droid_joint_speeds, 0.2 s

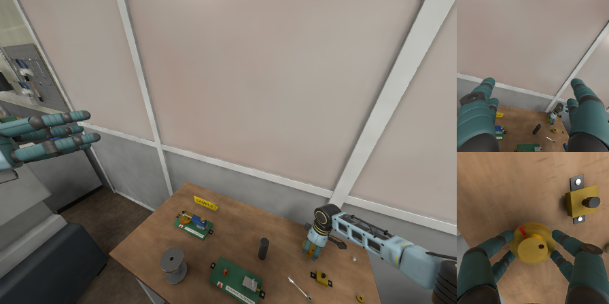R joints 47 54 -70 71 72 -67 -120, 487 -391 36, 0 0 -100, -72 69 0, 56, tips 19 -36 130, 19 36 131, -19 36 131, -19 -36 131. L joints 31 40 31 132 -90 82 -67, 429 256 620, 74 -67 -7, -59 -70 40, 112, tips 19 66 131, 19 -66 131, -19 -66 131, -19 66 131. Torso joints 749. Base. Camera 145 -7 736, 86 -5 -50, -6 -100 0

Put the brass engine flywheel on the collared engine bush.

[0.01, 0.01, 0.00, 0.02, 0.00, -0.01, 0.01, 0.63, 0.000, 0.000, 0.000, 0.000, 0.000, 0.000, 0.000, 0.000, 0.000, 0.000, 0.000, 0.000, 0.00, 0.00, 0.00, 0.00, 0.00, 0.00, 0.00, 0.00, 0.000, 0.000, 0.000, 0.000, 0.000, 0.000, 0.000, 0.000, 0.000, 0.000, 0.000, 0.000, 0.000, 0.000, 0.000, 0.00]
